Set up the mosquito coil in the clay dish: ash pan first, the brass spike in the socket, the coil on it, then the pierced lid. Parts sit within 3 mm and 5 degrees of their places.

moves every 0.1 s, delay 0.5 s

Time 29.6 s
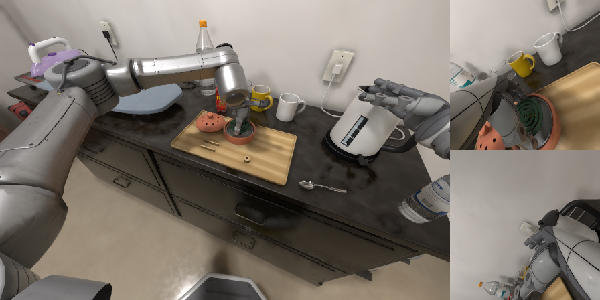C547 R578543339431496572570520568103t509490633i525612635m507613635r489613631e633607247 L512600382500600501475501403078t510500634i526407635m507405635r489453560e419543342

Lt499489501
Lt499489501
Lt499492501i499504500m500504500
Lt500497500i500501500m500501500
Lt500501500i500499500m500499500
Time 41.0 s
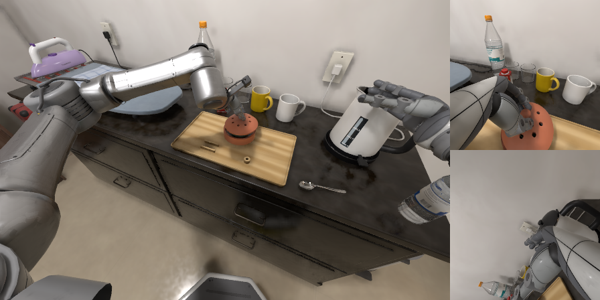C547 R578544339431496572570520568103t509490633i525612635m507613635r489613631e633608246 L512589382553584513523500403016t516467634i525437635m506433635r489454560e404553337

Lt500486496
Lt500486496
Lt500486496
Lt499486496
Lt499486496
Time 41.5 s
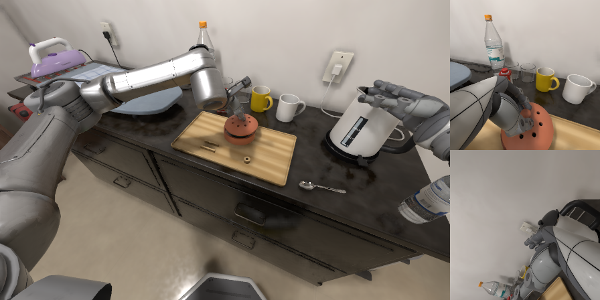C547 R578544339431496572570520568103t509490633i525612635m507613635r489613631e633608246 L512589382553584513523500403016t516467634i525437635m506433635r489454560e405553337

Lt499486496
L498498499t499486496
Lt499486496
Lt499486496
Lt499486496
L499500499501500501500t499486496
L499501499501500502500t499486496
L499501498500500504500t499486496m500508496
L499501498500500505500t499486496
L499502499500500504500t499486496i499505499
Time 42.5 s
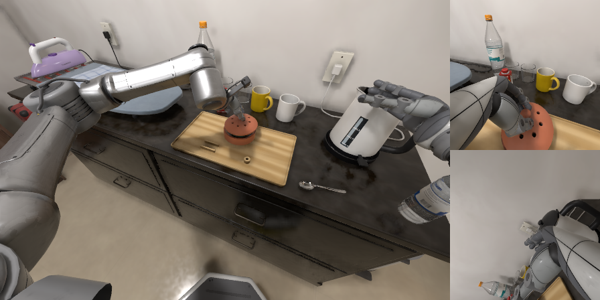C547 R578544339431496572570520568103t509490633i525612635m507613635r489613631e633608246 L511589382553584513523500403016t516467634i525437635m506433635r489454560e404553337

L499505499t498486496m500508497
L498506499t498486496
L498506499t498486496
L499503499t498486496
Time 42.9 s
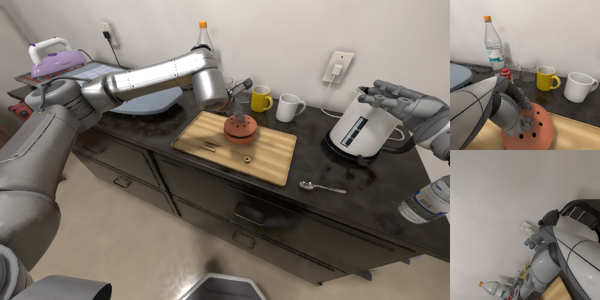C547 R578544339431496572570520568103t509490633i525612635m507613635r489613631e633608246 L511590382550586513523502403016t516467634i525437635m506433635r489454560e405553337

Lt498486496
Lt498487496
L499500499t498487496
Lt498487496
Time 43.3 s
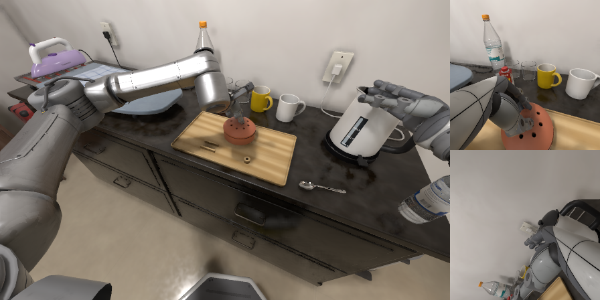C547 R578544339431496572570520568103t509490633i525612635m507613635r489613631e633608246 L511593382547587513523502403016t516467634i525437635m507433635r489454560e406553337

Lt498487496
Lt498487496
Lt498487496
Lt498487496
Lt499493498i500503499m500504498
Lt500500501i500501500m500501500
Lt500501500i500499500m500499500
hold
Lt500500499i500499500m500499500
Lt500501500i500498500m500499500
Lt499505500i500494500m500495500r500500501
Lt499506500i500491500m500492500r500502505
Lt499504500m500494500r500503507
Lt500501500m500498500r500503507
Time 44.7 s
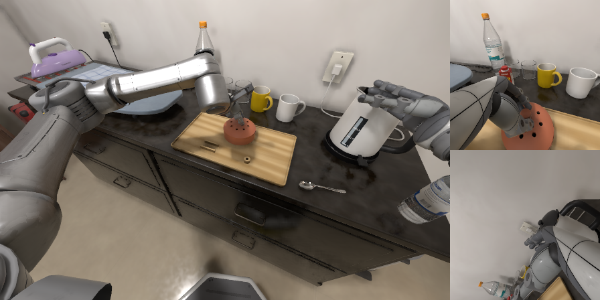C547 R578544339431496572570520568103t509490633i525612635m507613635r489613631e633608246 L511593382547587513523502403020t515469634i526435636m507431635r489454560e406554337

L499497499t500501500i500497500m500499500r500501506
L498492498t499504500i500494500m500496500
L495483497t499507500i500492500m500493500
L491474495t498510500i500490500m500490500r500500501
L488465491t499509500i500491500m500491500r500500501
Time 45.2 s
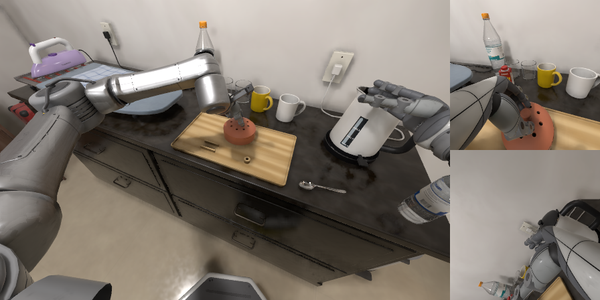C547 R578544339431496572570520568103t509490633i525612635m507613635r489613631e633608246 L511594382547587513523502403033t514474634i526427636m507424635r489456565e406554337

L485459485
L484459482
L484462481
L486468483
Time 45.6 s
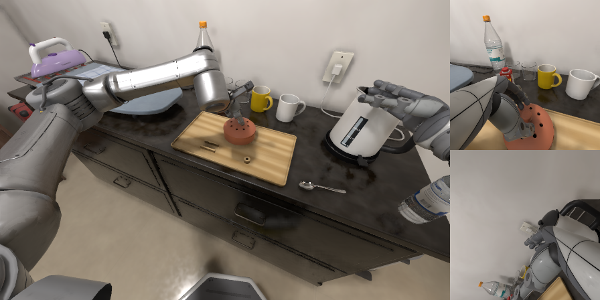C547 R578544339431496572570520568103t509490633i525612635m507613635r489613631e633608246 L510589381547587513523502403044t514479634i526419636m507419635r489457570e405550337

L489475486
L492482489
L495488492
L496494495
